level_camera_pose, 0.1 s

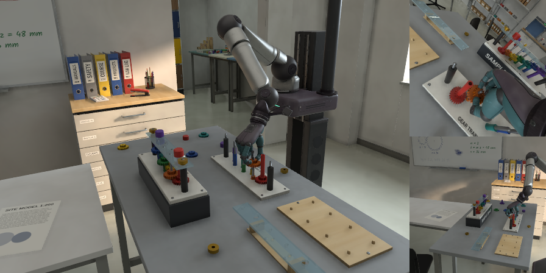R 148 462 1004, 7 99 -8, -75 0 -66, 12, tips 17 28 106, 17 65 108, 7 45 62, -10 43 56, -22 42 51. Base. Camera 532, -1 34 94, 100 4 0
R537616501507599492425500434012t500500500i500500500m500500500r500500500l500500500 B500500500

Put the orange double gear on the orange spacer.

R537617501507599492425500434000t499504499i501493497r500499500l501500500
